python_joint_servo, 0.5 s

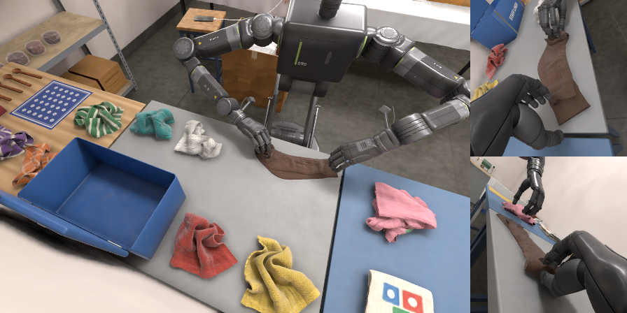R joints 59 70 -78 123 27 2 37, 444 -117 804, 36 54 -76, 42 63 65, 5, tips 15 38 123, 21 57 125, 4 59 125, -13 55 122, -28 56 110. L joints 88 56 -76 107 102 -63 -28, 478 159 851, 0 0 -100, -26 97 0, 55, tips 14 -12 125, 21 -82 125, 4 -82 126, -13 -82 122, -28 -85 109. Torso joints 181. Base. Camera 964 -108 1514, -53 -14 -84, -25 97 0
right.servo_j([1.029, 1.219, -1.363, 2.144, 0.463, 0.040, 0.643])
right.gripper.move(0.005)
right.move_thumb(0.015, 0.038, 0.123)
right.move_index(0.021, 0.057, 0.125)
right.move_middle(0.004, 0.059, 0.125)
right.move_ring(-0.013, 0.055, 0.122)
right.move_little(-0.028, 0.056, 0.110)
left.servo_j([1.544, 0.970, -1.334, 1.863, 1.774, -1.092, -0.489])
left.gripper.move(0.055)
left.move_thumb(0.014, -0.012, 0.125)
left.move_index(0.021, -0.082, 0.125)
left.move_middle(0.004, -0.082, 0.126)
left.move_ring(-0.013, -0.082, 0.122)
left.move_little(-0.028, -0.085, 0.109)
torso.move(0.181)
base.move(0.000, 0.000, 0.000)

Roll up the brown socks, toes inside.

right.servo_j([1.723, 1.158, -1.992, 2.180, 0.625, -0.090, 0.698])
right.gripper.move(0.000)
right.move_thumb(0.016, 0.044, 0.121)
right.move_index(0.020, 0.051, 0.123)
right.move_middle(0.004, 0.058, 0.124)
right.move_ring(-0.013, 0.054, 0.122)
left.move_thumb(0.015, -0.011, 0.125)
left.move_ring(-0.012, -0.083, 0.122)
